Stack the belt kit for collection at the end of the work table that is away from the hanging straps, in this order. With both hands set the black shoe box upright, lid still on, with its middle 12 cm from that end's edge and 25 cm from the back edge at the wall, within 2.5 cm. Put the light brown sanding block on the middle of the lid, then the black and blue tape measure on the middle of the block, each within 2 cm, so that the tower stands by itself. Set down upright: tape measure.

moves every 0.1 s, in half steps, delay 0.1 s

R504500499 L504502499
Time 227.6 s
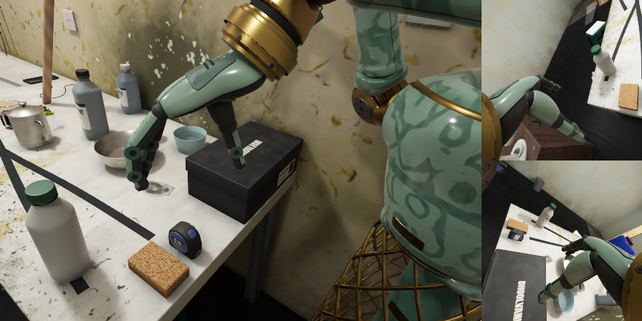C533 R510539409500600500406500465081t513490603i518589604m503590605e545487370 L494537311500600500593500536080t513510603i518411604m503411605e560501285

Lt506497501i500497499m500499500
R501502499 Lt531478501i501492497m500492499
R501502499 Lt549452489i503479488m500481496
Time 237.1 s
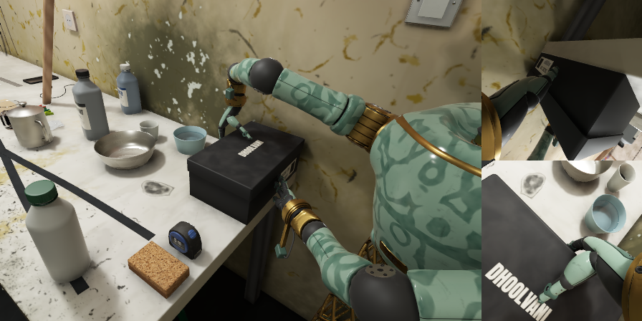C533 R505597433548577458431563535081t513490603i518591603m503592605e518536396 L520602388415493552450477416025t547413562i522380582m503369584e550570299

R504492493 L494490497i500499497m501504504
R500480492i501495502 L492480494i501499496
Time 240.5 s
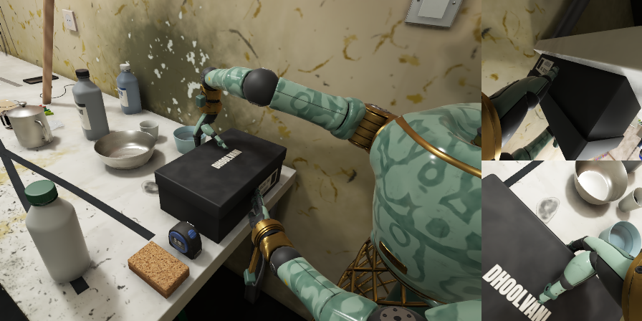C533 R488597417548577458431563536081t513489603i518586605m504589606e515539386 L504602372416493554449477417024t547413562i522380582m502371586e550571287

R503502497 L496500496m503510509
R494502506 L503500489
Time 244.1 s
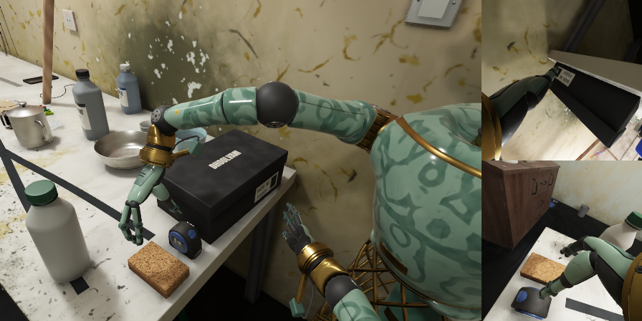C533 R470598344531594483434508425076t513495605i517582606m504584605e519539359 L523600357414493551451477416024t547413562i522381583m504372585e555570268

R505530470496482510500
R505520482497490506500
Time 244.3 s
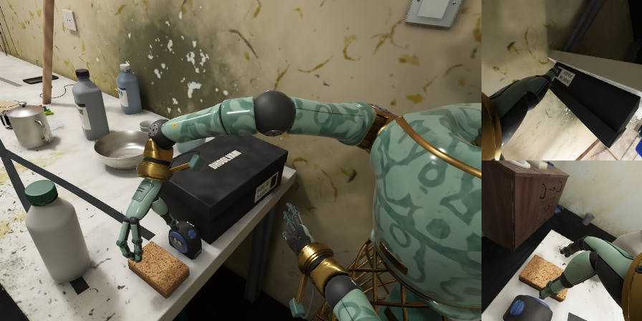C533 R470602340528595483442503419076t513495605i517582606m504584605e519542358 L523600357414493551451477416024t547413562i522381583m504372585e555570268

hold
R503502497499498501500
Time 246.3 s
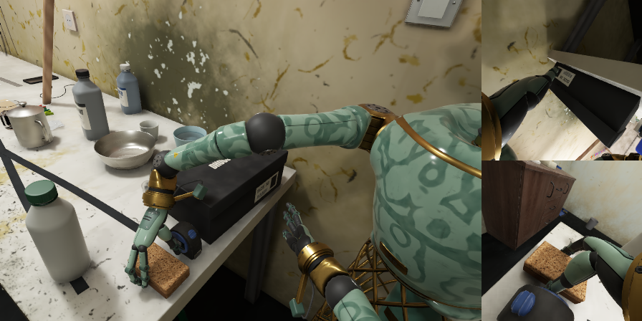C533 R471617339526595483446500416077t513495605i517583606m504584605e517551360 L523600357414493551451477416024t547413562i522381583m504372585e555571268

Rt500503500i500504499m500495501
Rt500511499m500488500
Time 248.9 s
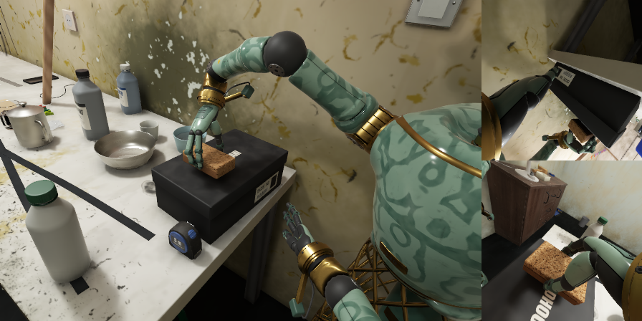C533 R491581388525595481441500420058t513506605i517578607m504576605e523521376 L523600358414493551451477416024t547413562i522381583m504372585e555571268

R537506567503502500500
R529506553
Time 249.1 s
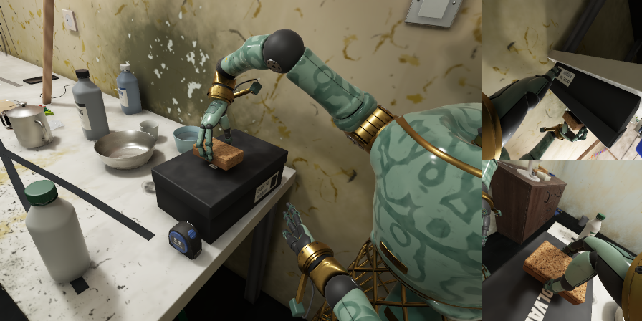C533 R496581398524595481440500420058t513506605i517578607m504576605e523521385 L523600358414493551451477416024t547413562i522381583m504372585e555571268

R521506536
R511504517500500500500
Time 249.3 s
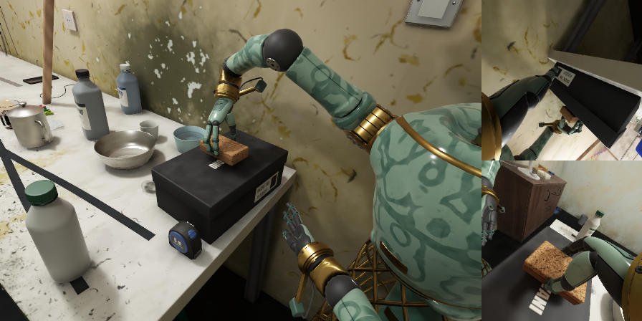C533 R498582402524595481439500420058t513506605i517578607m504576605e523522386 L523600358414493551451477416024t547413562i522381583m504372585e555571268

hold
R503500500
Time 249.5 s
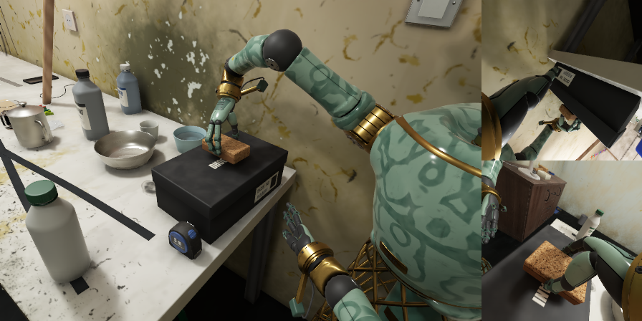C533 R499582403524595481439500420058t513506605i517578607m504576605e523522388 L523600358414493551451477416024t547413562i522381583m504372585e555571268

hold
R501502499
R501514499
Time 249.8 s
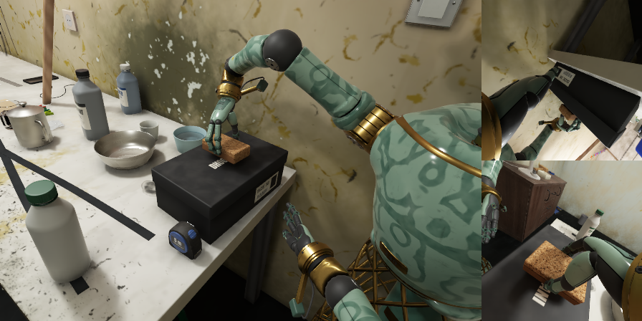C533 R499582403524595481439500420058t513506605i517578607m504576605e523522388 L523600358414493551451477416024t547413562i522381583m504372585e555571268

R503524500
R503524500
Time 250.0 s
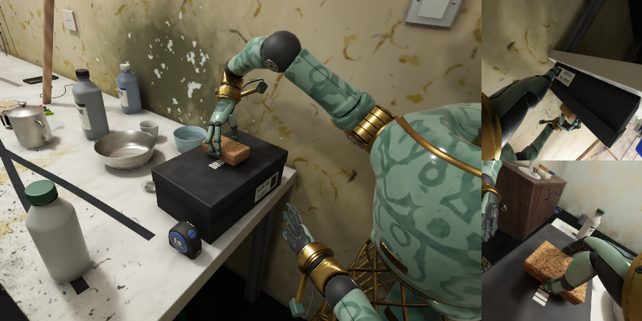C533 R499584403524595481440500420058t513506605i517578607m504576605e523523388 L523600358414493551451477416024t547413562i522381583m504372585e555571268

R503518497
R503510497
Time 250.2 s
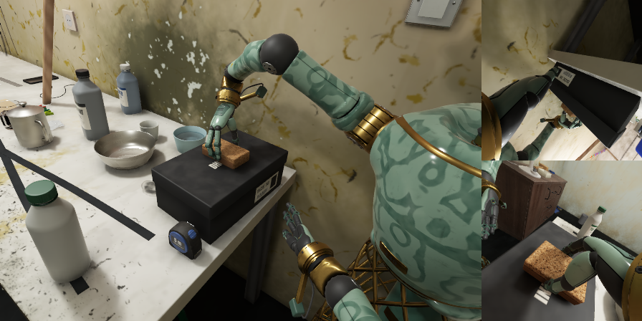C533 R499586403524595481440500420058t513506605i517578607m504576605e522524389 L523600358414493551451477416024t547413562i522381583m504372585e555571268

hold
hold
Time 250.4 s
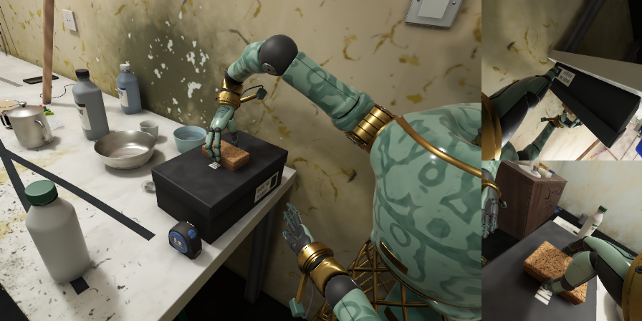C533 R499587403524595481439500420058t513506605i518578607m504576605e522525389 L523600358414493551451477416024t547413562i522381583m504372585e555571268

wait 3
R503502497
hold
R501502499
hold
hold
Rt500507500i500499500m500495500
Rt500501500i499500500m500499500
Rt500498500i500502500m500502500
Rt500497500i500503500m500503500
Rt500496500i500504500m500504500
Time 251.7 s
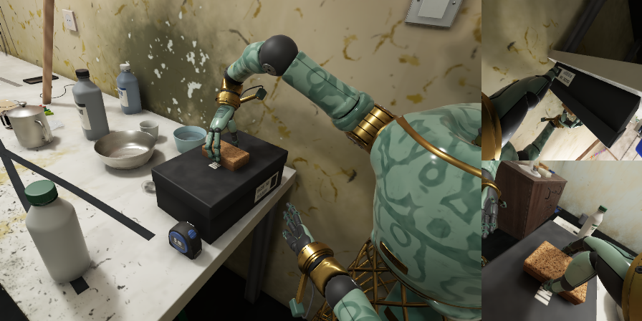C533 R499587403524595481439500420060t513505605i517579607m504577605e522525389 L523600358414493551451477416024t547413562i522381583m504372585e555571268

Rt500491500i500504499m500506500
Ri500505499
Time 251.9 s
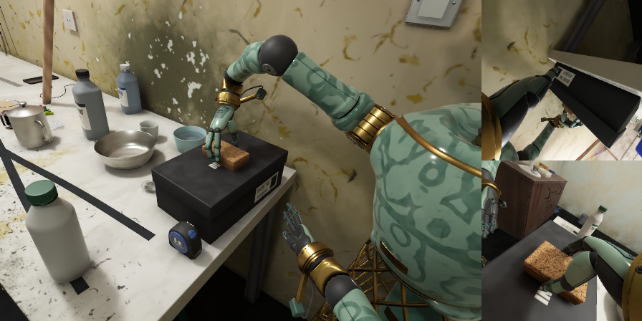C533 R499587403524595481440500420065t513503605i518582606m504579605e522525389 L523600358414493551451477416024t547413562i522381583m504372585e555571268

Ri500506498
Ri500506498
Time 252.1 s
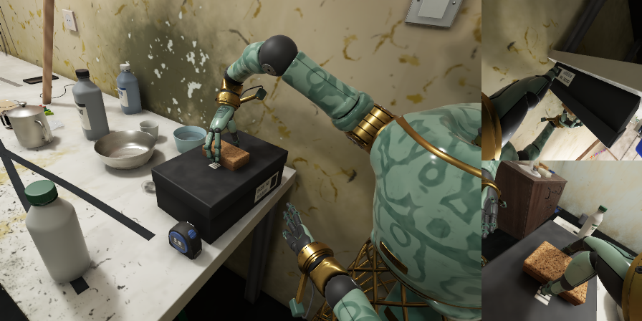C533 R499587403524595481439500420075t513496605i518584606m504583605e522525389 L523600358414493551451477416024t547413562i522381583m504372585e555571268

Ri500503499
Ri500499500
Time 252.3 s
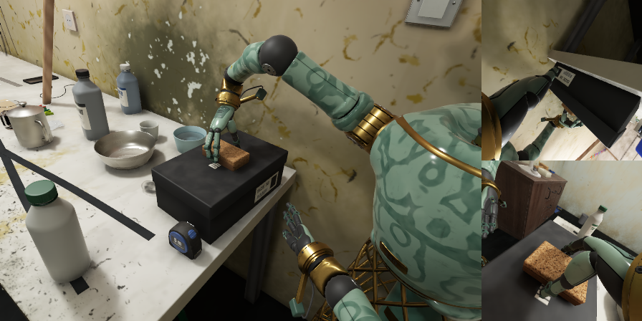C533 R499587403524595481439500420077t513495605i518587605m504584605e522525389 L523600358414493551451477416024t547413562i522381583m504372585e555571268

Ri500496501
hold
R504490499
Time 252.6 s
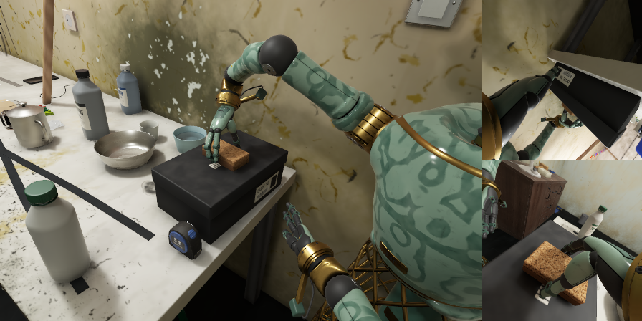C533 R499587403524595481439500420077t513495605i517585605m504584605e522525389 L523600358414493551451477416024t547413562i522381583m504372585e555571268

R504472499t500505501i500496501m500498500
R497462489t500502500i500497500
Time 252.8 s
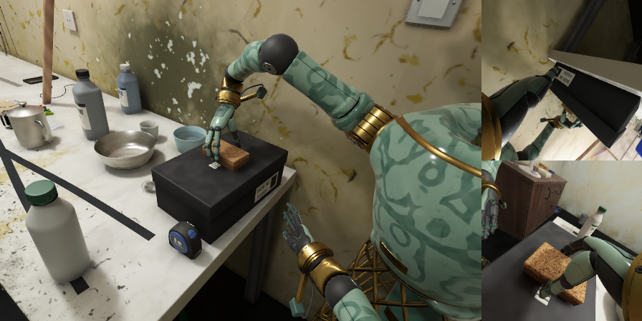C533 R499585403525595481439500420076t513495605i517584605m504584605e522524389 L523600358414493551451477416024t547413562i522381583m504372585e555571268

R491458470503498500500t500505501i500497501
R483468447504496499500t500510501i500494501m500496500
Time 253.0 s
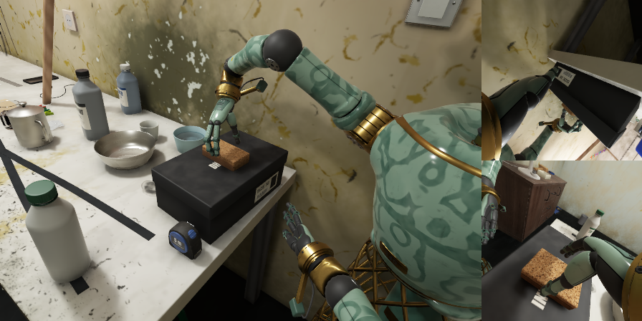C533 R498580400525595482440501420071t513498605i517581606m504582605e524521385 L523600358414493551451477416024t547413562i522381583m504372585e555571268

R475486425506496500500t499500500i500501500m500499500
R469500410507494499500t500504500i500497500m500498500
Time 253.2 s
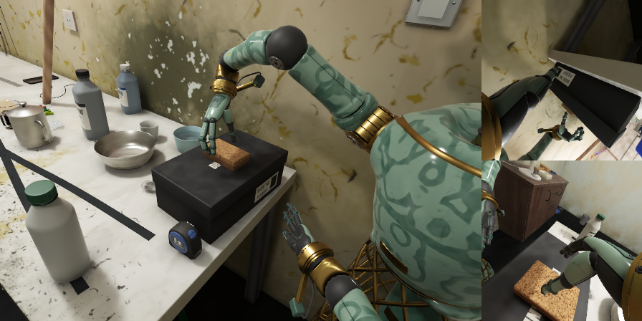C533 R495578392525596485441503419064t513503606i517579607m504580605e524520378 L523600358414493551452477416024t547413562i522381583m504372585e555571268

R468506406507494499500t500494499i500503499m500501500
R466512407506496500500t500500499i500501500m500499500
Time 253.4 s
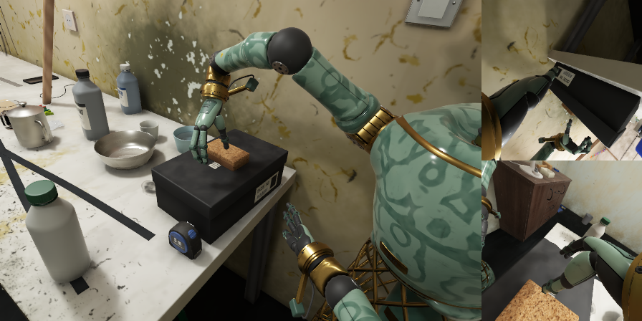C533 R492578384526596488443506418065t513502606i517579606m504580605e524520374 L523600357414493551452477416024t547413562i522381583m504372585e555571268

R466514407506496500500t500495499i500502499m500501500
R468520409506494500500t500497499
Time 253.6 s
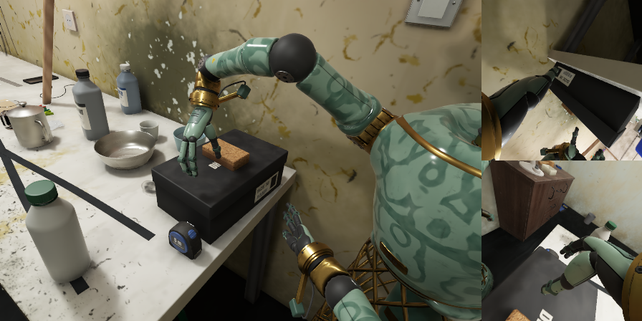C533 R488579374527596491444508417068t513500605i517581606m504580605e525521367 L523600357414493551452477416024t547413562i522381583m504372585e555571268

R468530412506494500500
R472536422506496500500
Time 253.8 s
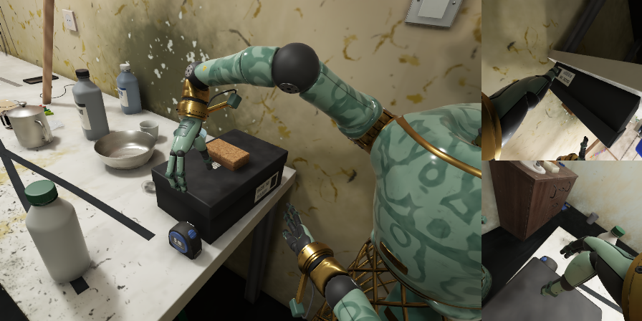C533 R483583362528596495447511416070t513498605i517581605m504581605e525525359 L523600357414493551452477416024t547413562i522381583m504372585e555571268

R476540434504498501500
R481540449501498501500
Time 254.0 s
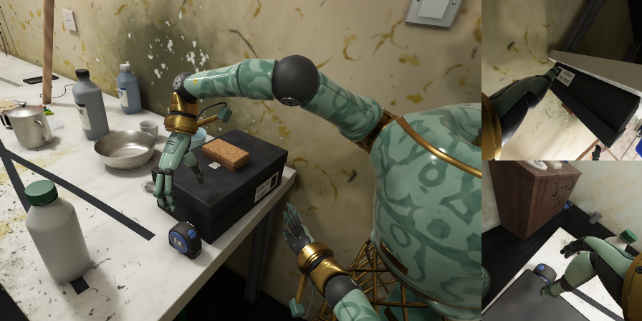C533 R481586356528596497448513416071t513497604i517581605m504581605e525527357 L523600357414493551452477416024t547413562i522381583m504372585e555571268

R488534464501498501500
R493524479
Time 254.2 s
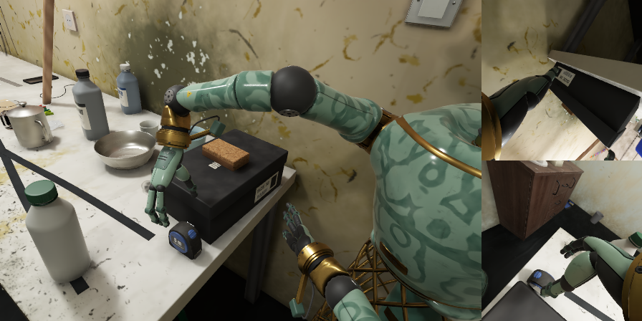C533 R479590351528596498449513415071t513497604i517581605m504581605e524530355 L523600357414493551452477416024t547413562i522381583m504372585e555570268

hold
R501502499
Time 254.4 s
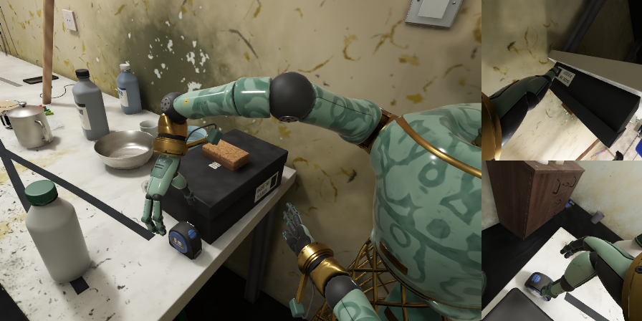C533 R478592349528596499449514415071t513497604i517581605m504581605e524532354 L523600357414493551451477416024t547413562i522381583m504372585e555570268

R503500500
hold
R503508503t500509500i500492500m500492500
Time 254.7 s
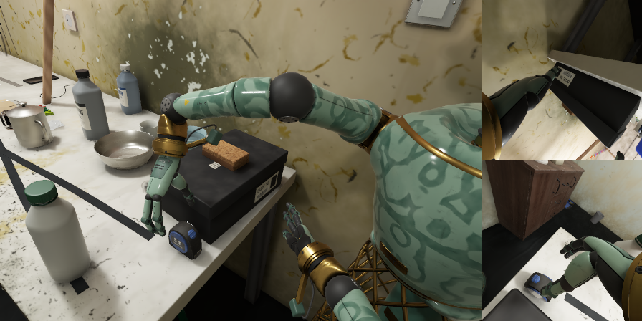C533 R478592349528596498449513415071t513497604i517581605m504581605e524532354 L523600357414493551451477416024t547413562i522381583m504372585e555571268

R503520506500498500500t500503500i500499500m500499500
R504528510t500508501i500495501m500498500
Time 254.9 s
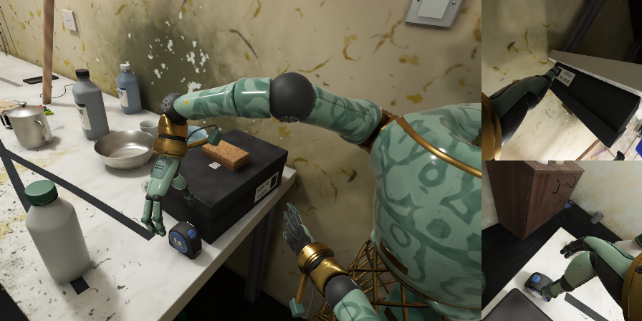C533 R478593349527596498449513415069t513498604i517580605m504580605e523533354 L523600357414493551451477416024t547413562i522381583m504372585e555571268

R508534511t500505500i500496500m500495500
R511536512i500496500m500495500
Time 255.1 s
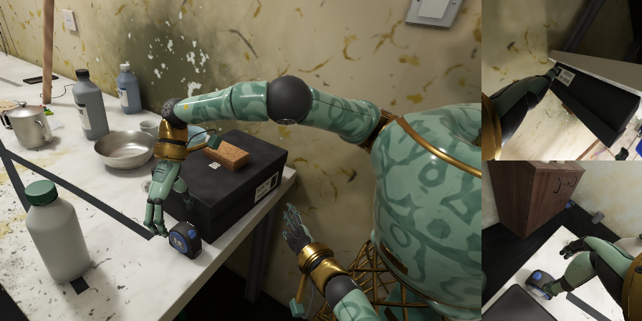C533 R478596350528596499449513415063t513502605i517578606m504578605e523534354 L523600357414493551451477416024t547413562i522381583m504372585e555571268

R511536512m500495500
R510534510t500503500i500497500m500495500
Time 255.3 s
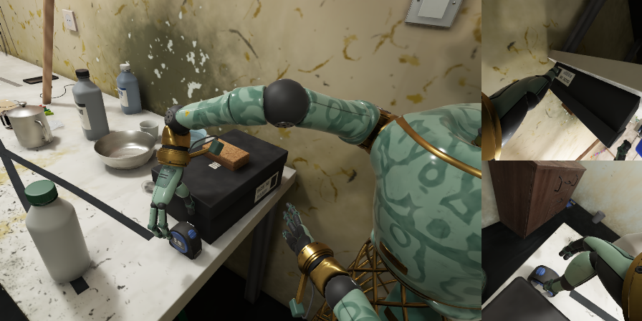C533 R479600352528596499449513415055t513506605i517573606m504574605e522535354 L523600357414493551451477416024t547413562i522381583m504372585e555571268

R507532510i500496500
R507530507
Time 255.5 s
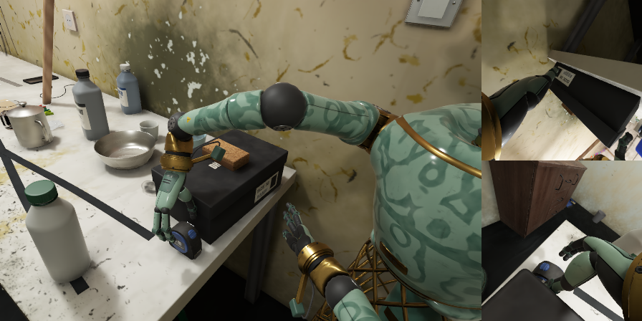C533 R480604353528596499449513415052t513508605i517572606m504571605e521538355 L523600357414493551451477416024t547413562i522381583m504372585e555570268

R507526504t500503500i500499500
R506520503t500509499i500495499m500496499
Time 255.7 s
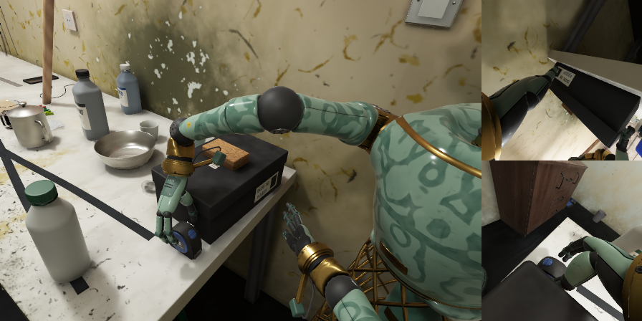C533 R480607354528596499449513415048t513509605i517570606m504570605e521539355 L523600357414493551451477416024t547413562i522381583m504372585e555570268

R503514503t501516498i500491499m500494499
R503510503t500498500i501500500m500501500
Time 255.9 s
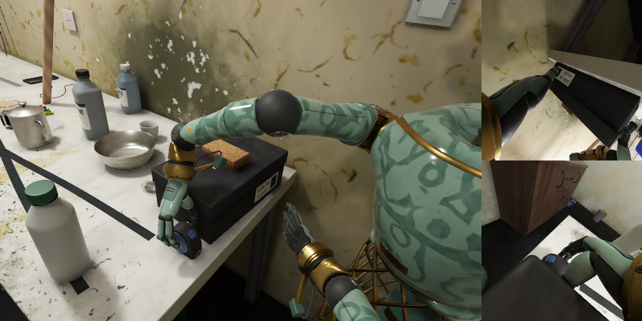C533 R480609354528596499449513415042t513513604i517568605m504568605e520540355 L523600357414493551451477416024t547413562i522381583m504372585e555570268

Ri500503500
Rt499489501
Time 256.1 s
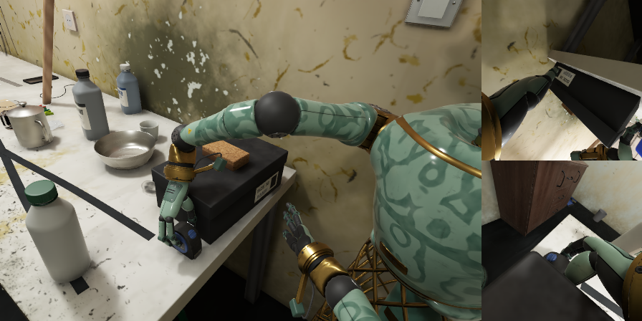C533 R481610355528596499449513415033t513519604i517564605m504565605e520540356 L523600358414493551451477416024t547413562i522381583m504372585e555570268

Ri500502500
hold
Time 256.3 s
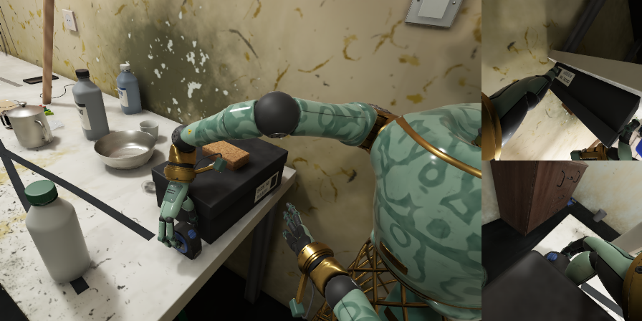C533 R480610355528596499449513415045t513511605i518568605m504569605e520541356 L523600357414493551451477416024t547413562i522381583m504372585e555571268

Rt500510500i500491500m500491500
Rt500512500i500488500m500488500
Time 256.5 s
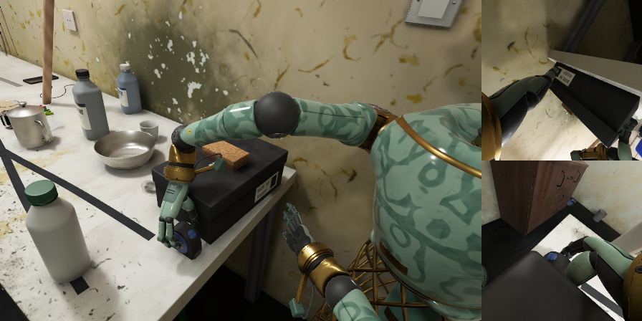C533 R480610355528596499449513415045t513510605i518568605m504568605e520540356 L523600357414493551451477416024t547413562i522381583m504372585e555571268

Rt500505500i500494500m500494500
Rt500505498i500497499
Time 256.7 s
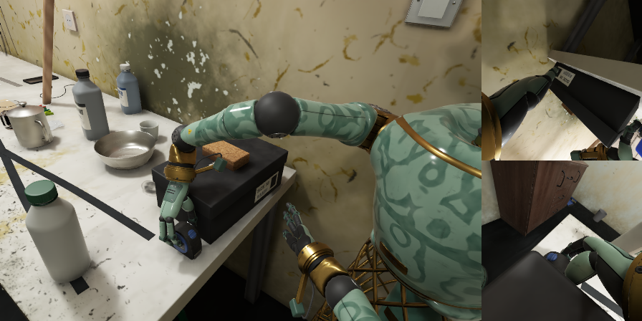C533 R481610355528596499449513415032t513517605i518561605m504561605e520540356 L523600357414493551451477416024t547413562i522381583m504372585e555570268

Rt501511497i500494499m500499499
Rt502520494i500489497m500496498
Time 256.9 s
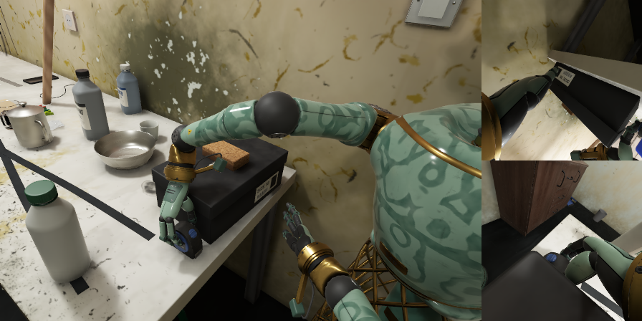C533 R481610355528596499449513415030t513519604i518561605m504562605e520540356 L523600357414493551451477416024t547413562i522381583m504372585e555571268

R501490496i500488497m500495498
R497474491t502519495i499485496m500492498
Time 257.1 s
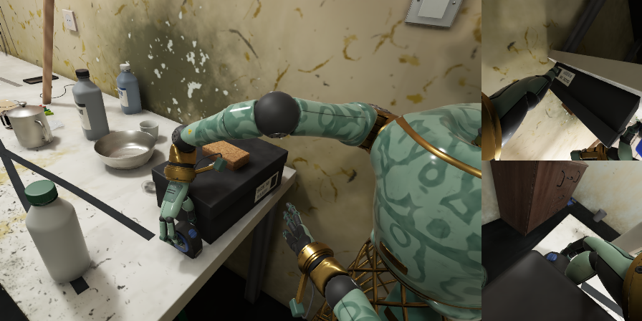C533 R481610355528596499449513415028t513521604i518560605m504561605e520540356 L523600358414493551451477416024t547413562i522381583m504372585e555571268

R497452491
R499428493
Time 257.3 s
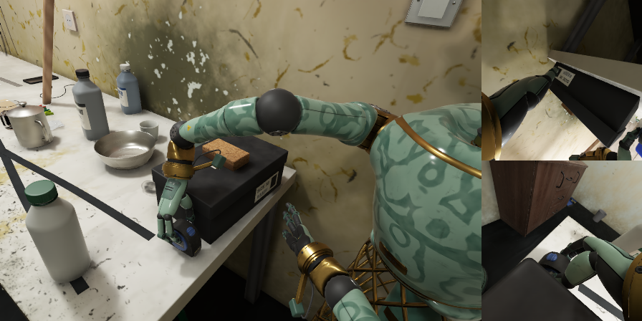C533 R480606354528596499449513415027t512521604i518560605m504561605e520539355 L523600357414493551451477416024t547413562i522381583m504372585e555571268

R500410494
R501400496t502520494
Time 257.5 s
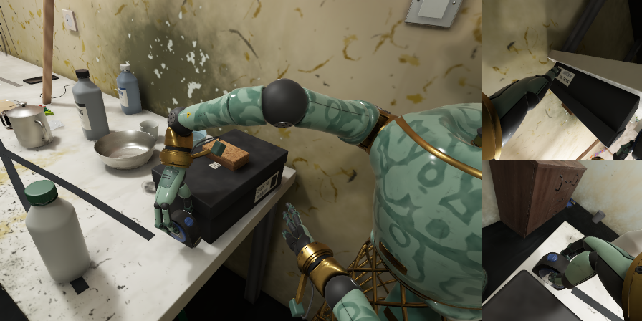C533 R479597353528596499449513415027t512520604i517559605m504560605e522535355 L523600357414493551451477416024t547413562i522381583m504372585e555570268

R505402511
R512414536499502501500
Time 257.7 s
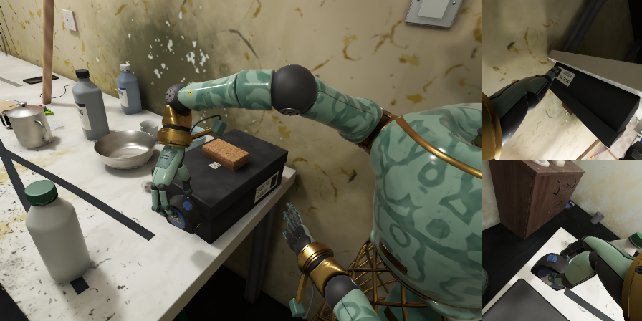C533 R479586353527596499449513415027t512520604i517559605m504560605e524530355 L523600357414493551451477416024t547413562i522381583m504372585e555570268

R523432561497504503500
R532452583496506501500
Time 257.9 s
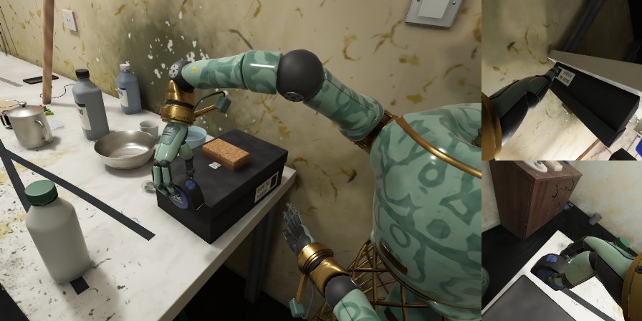C533 R482576360526596497448512415027t512520604i517559605m504560605e527522358 L523600357414493551451477416024t547413562i522381583m504372585e555571268

R539466593497506500500
R542476596499504501500
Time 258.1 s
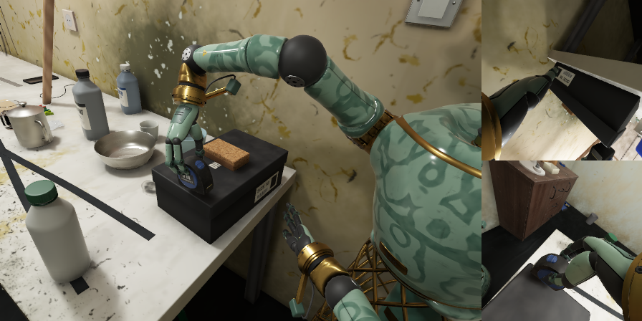C533 R484572368526596495446511416027t512520604i517559605m504560605e527521361 L523600358414493551451477416024t547413562i522381583m504372585e555571268

R542482596497504503500
R540484597496504501500
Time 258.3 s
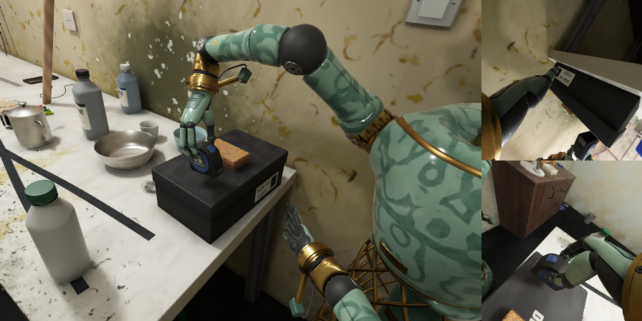C533 R489570379525597494445509417027t512520604i517559605m504560605e528517366 L523600358414493551451477416024t547413562i522381583m504372585e555571268

R538488591499504501500
R532494580499504501500
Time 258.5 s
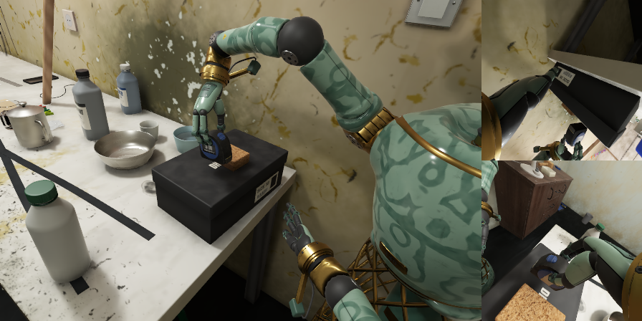C533 R494568392524597491442507418027t512520604i517559605m504560605e528515376 L523600358414493551451477416024t547413562i522381583m504372585e555571268

R526498564
R520504550500502500500
